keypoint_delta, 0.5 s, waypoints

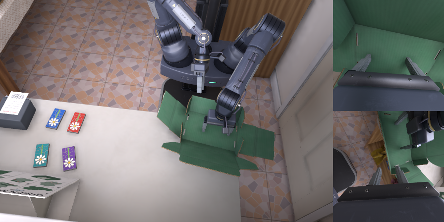R 202 932 768, 4 83 -55, -33 -51 -79, 40. L 273 1015 603, 0 100 -1, -99 0 15, 99. Base. Camera 1790, 4 82 57, 100 -5 0

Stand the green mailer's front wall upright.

R500523483499500500499499500 L500512502500499503500499501 B500500500
